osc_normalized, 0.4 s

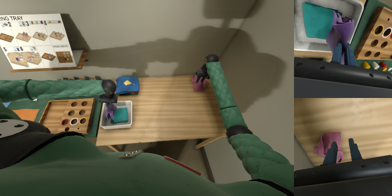R 860 -266 955, 0 0 -100, -34 94 0, 30. L 459 378 968, -9 25 -96, -33 91 26, 9. Base. Camera 132 19 1677, 53 12 -84, 23 -97 0

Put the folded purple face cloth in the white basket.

[0.000, 0.000, 0.000, 0.000, 0.000, 0.000, 0.46, -0.067, 0.188, -0.107, 0.144, 0.054, -0.004, 0.91, 0.000, 0.000, 0.000]
